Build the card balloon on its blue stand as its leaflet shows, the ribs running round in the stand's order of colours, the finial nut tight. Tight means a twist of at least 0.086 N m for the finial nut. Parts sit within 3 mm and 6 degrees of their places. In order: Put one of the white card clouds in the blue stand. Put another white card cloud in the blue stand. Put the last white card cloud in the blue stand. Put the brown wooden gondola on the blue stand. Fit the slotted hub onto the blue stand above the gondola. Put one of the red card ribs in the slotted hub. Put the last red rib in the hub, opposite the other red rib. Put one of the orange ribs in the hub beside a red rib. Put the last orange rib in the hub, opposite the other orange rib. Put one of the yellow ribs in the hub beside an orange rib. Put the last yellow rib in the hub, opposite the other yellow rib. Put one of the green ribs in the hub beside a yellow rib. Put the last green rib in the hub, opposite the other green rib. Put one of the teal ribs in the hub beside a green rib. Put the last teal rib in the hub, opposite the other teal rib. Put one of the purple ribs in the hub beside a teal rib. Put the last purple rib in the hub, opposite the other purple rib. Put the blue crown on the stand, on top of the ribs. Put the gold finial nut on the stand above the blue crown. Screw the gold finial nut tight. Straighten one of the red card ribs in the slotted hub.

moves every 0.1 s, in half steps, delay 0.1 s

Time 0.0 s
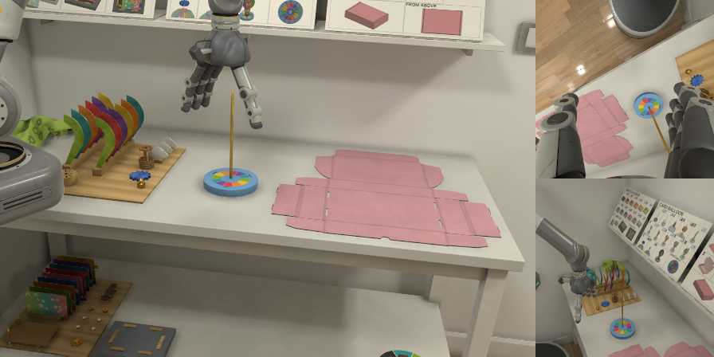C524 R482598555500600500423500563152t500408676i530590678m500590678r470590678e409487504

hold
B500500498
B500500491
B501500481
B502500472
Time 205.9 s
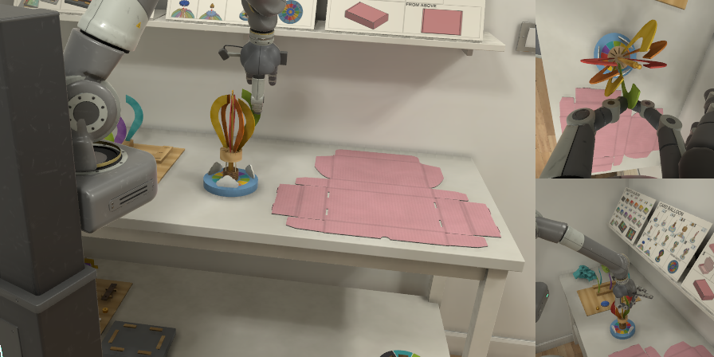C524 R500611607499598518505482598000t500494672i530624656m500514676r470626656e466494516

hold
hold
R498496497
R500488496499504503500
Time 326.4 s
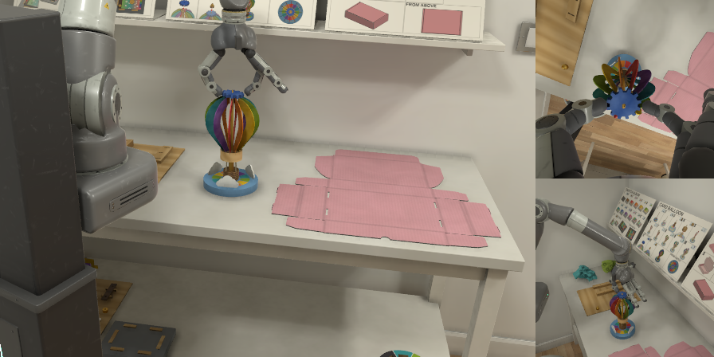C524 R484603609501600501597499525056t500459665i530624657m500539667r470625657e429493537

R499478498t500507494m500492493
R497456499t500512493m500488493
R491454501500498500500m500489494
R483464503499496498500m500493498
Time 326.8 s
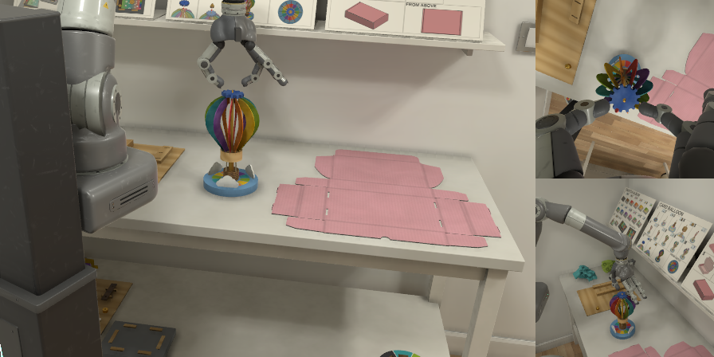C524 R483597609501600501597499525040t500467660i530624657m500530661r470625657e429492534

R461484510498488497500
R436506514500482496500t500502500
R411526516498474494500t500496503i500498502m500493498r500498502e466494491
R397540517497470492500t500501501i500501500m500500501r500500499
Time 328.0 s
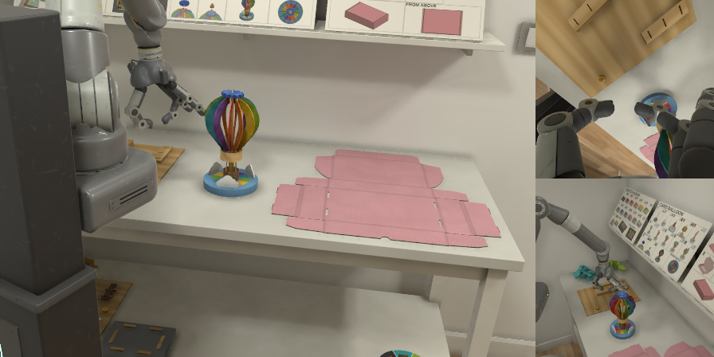C524 R433631608506600500573495568030t500472658i530623659m500525660r470625657e414493537

R467592452500496507500
R475576461500498507500
R482558471500498507500
R490544480
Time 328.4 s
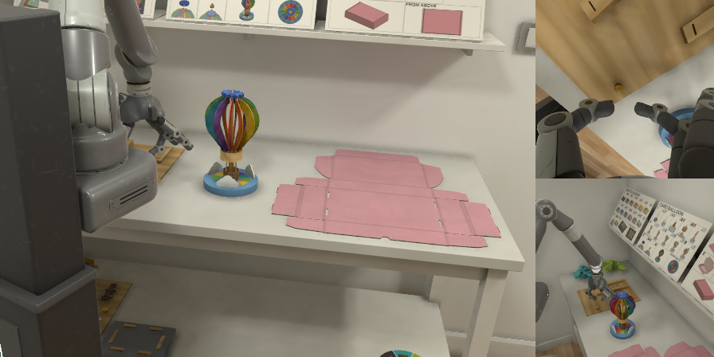C524 R426650599502600500572499569030t500472658i530623659m500525660r470625657e413498544

R495532489
R497520495
R499510498
hold
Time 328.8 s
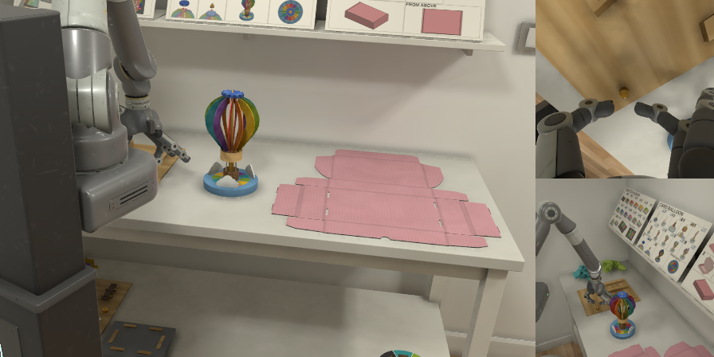C524 R425656597500600500572500570030t500472658i530623659m500525660r470625657e414501549

hold
hold
R498520501
R497538502
R498540504
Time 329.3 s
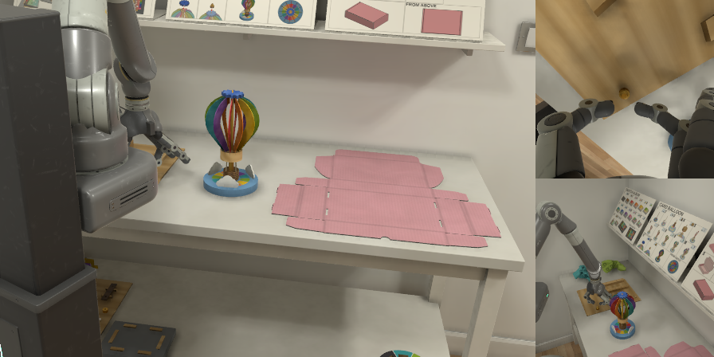C524 R425658596500600500572500570030t500472658i530623659m500525660r470625657e414502550

R499532503501500502500
R499522498
R500514500
hold
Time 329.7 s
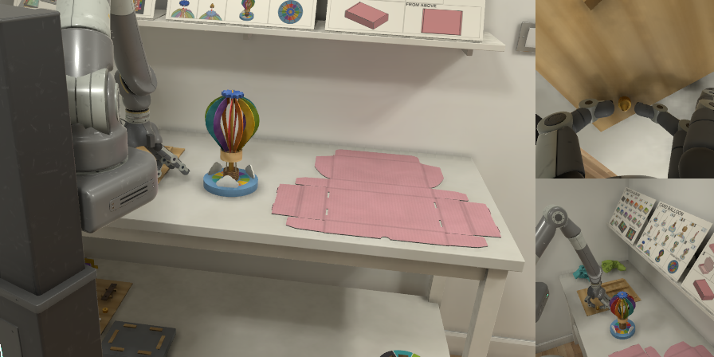C524 R424665597500600500572500570030t500472658i530623659m500525660r470625657e415507556

hold
hold
hold
Rt500504500i500502498m500496500
Rt500505500m500495500
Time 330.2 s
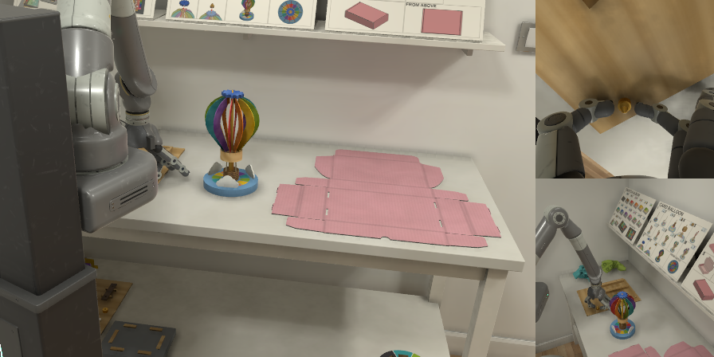C524 R424666597500600500572500570030t500472658i530623659m500525660r470625657e415507556

Rm500495500
Rt500504500m500495500
Rt500503500m500495500
Rt500503500m500495500
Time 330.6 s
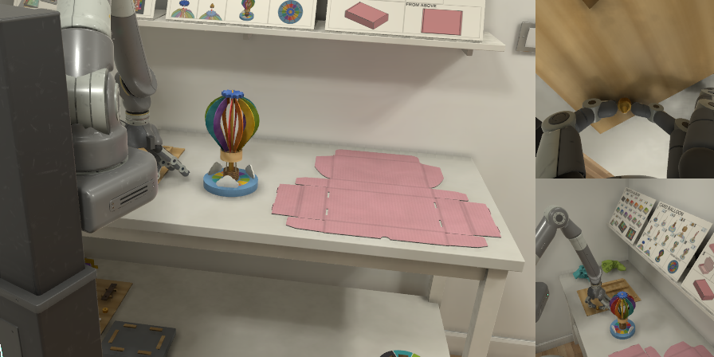C524 R424666597500600500572500570019t500477658i530622660m500519660r470625657e415507556

Rt500504500m500495500
Rt500499500m500499500
Rt500501499i500502498m500497498r500498502
R500502500t500502498i500498502m500495497r500493506
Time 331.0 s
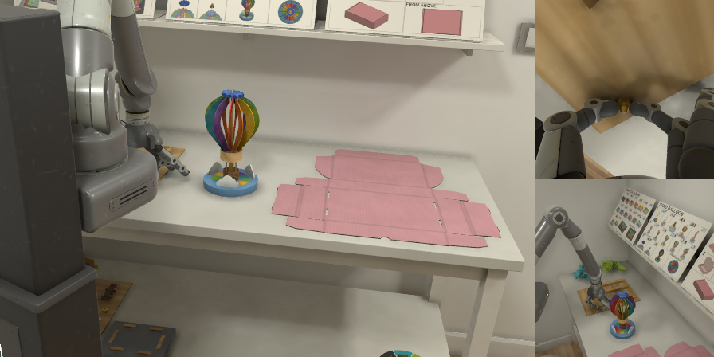C524 R424666597500600500572500570015t500478659i530622660m500517661r470625657e415507556

Ri500495504
Rt500503498i500494504m500495498r500492506
Ri500495504r500492506
Rt500503499r500492506
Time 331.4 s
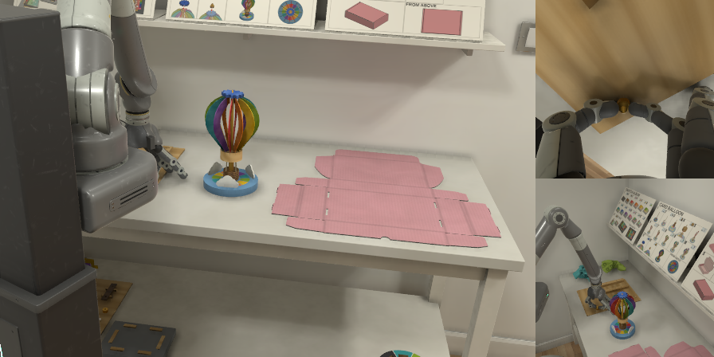C524 R424666597500600500572500570014t500479657i530613667m500516660r470616664e415507556

Ri500501499r500492505
hold
Rr500496503
R500500500r500496502
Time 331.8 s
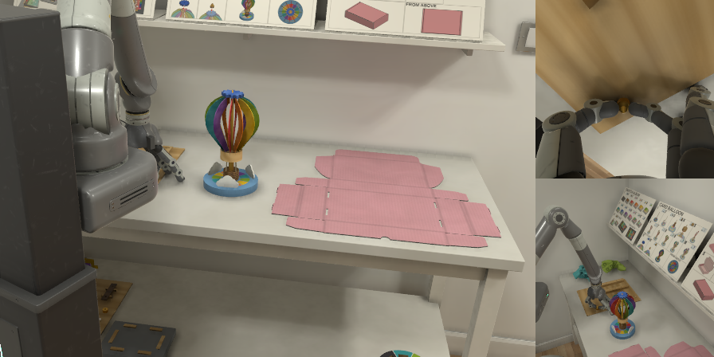C524 R424666597500600500572500570014t500479657i530610669m500516660r470607670e415507556

R500498500
R500496500
R500492500t500503499i500504497m500495498r500499501
R500488500t500504499i500502498m500494498r500496502
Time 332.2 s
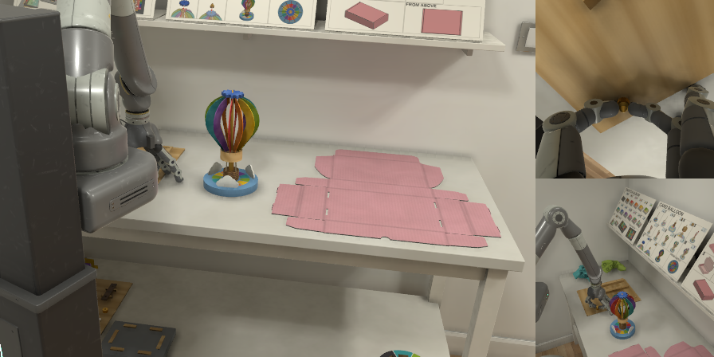C524 R424665597500600500572500570013t500479658i530609670m500515660r470604672e415507556

R502482499i500501499r500494503
R502474499500498500500
R508462502500488500500t500504498i500502499r500495502
R519452504500476500500
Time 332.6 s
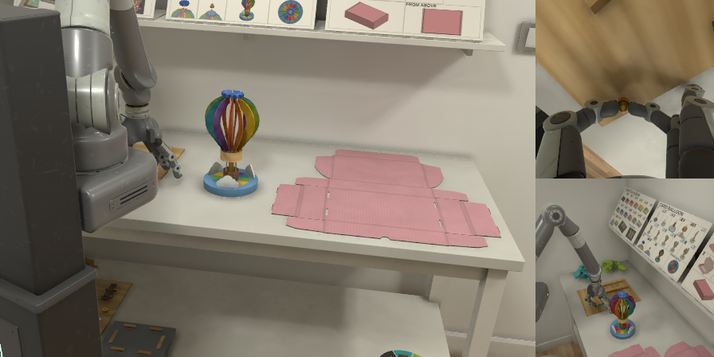C524 R424660597500600500570500571013t500479658i530605672m500515660r470599674e415504553

R530440507498460501500
R539434509497446499500e528470459
R545428512497436499500r500498501e530470457
R547428511498432501500e533472458
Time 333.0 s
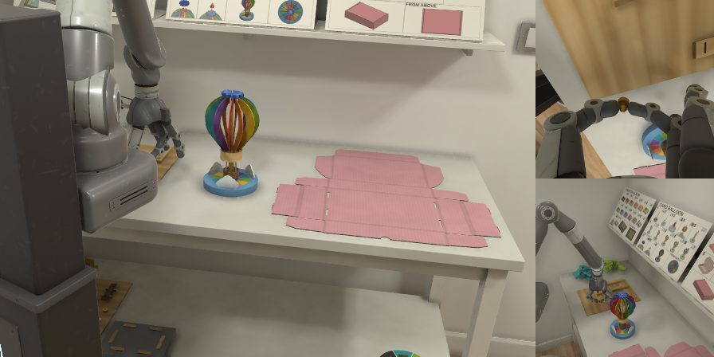C524 R431647599500600500542500591013t500479658i530607671m500515660r470596675e420497545

R549428510498432501500e533476458
R550428511497434499500
R547428511497434499500
R547428511499432498500
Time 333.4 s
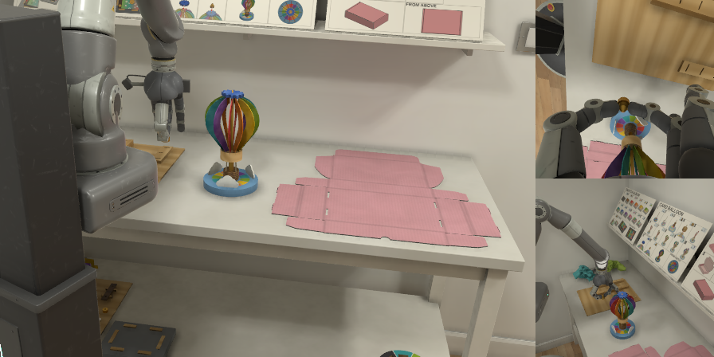C524 R442631601500600499491501600013t500479658i530607671m500515660r470594676e427492535

R548430512499432498500
R548430512497432499500
R548430512497432499500
R547432511499432498500
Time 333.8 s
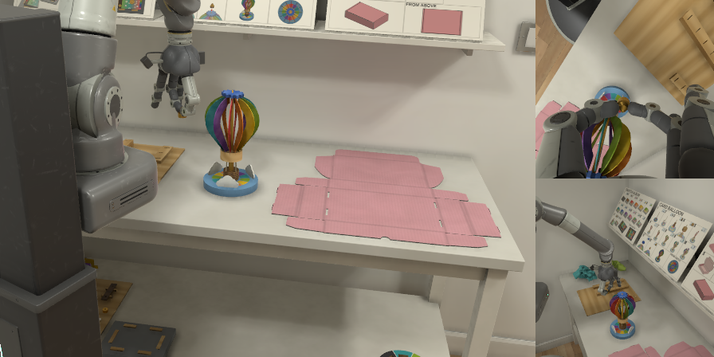C524 R453615604501600498441502581013t500479658i530607671m500515660r470594676e432488527

R550434511499432498500
R552440515500434500500
R553454516498438501500
R550466516498446501500
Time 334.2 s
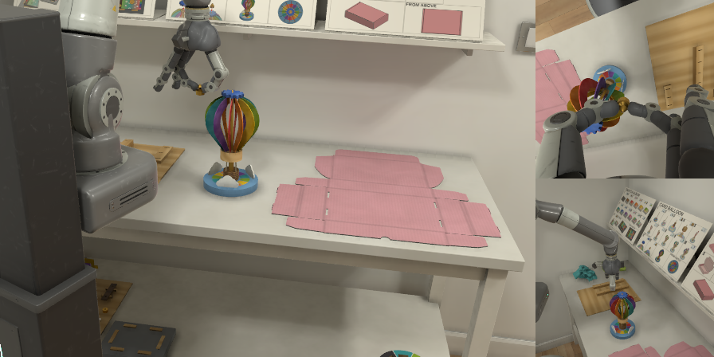C524 R464601606502600500409502542012t500479658i530607671m500515660r470594676e435487523

R542478514501456502500
R534488512501466502500
R524494508500476500500
R519496507500484500500
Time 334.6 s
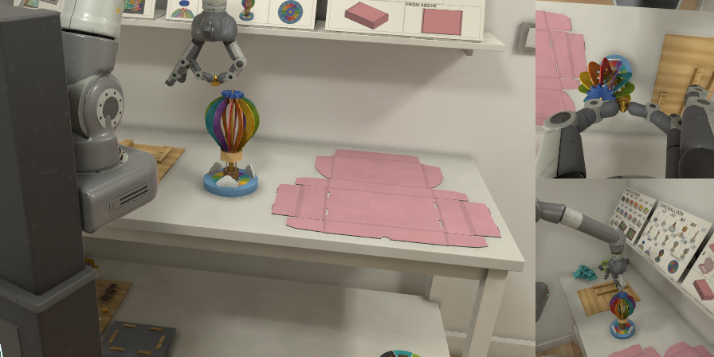C524 R473596609501600500401501511012t500479658i530607671m500515660r470594676e439488524

R512498504500490500500
R508498502500494500500
hold
hold
